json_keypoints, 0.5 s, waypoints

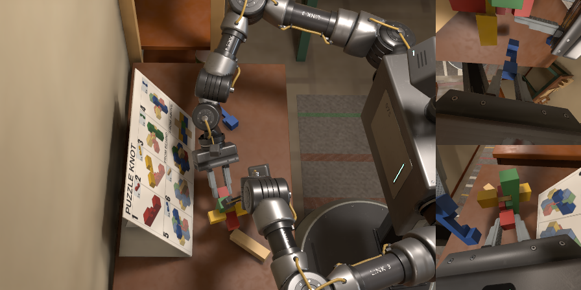R 529 -31 916, -9 74 -67, 98 19 9, 27. L 420 -7 973, -25 -48 -84, 6 -87 48, 27. Base. Camera 657 687 2440, -8 -49 -87, -99 14 1
{"right": {"points": [539.7, -119.8, 995.7, 506.6, -35.6, 913.5, 552.2, -26.6, 917.6]}, "left": {"points": [450.3, 50.5, 1074.0, 421.2, -27.6, 984.7, 418.6, 13.0, 962.1]}, "base": [0.0, 0.0, 0.000]}

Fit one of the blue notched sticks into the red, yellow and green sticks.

{"right": {"points": [538.9, -120.5, 995.3, 519.6, -33.4, 914.4, 539.2, -29.7, 916.2]}, "left": {"points": [510.5, 45.7, 1095.6, 469.6, -5.4, 994.5, 466.3, 13.6, 988.3]}}
